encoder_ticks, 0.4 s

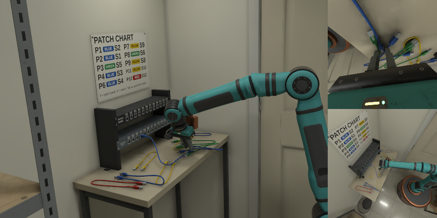R joints -17 8 100 -24 82 116, 694 96 40, -2 -43 -90, 100 -6 0, 19. Camera -175 1374 599, 60 -76 -23, -79 -61 -6
1858,2139,3187,1774,2977,3363,19

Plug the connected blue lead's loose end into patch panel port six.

1867,2141,3208,1776,2948,3357,19
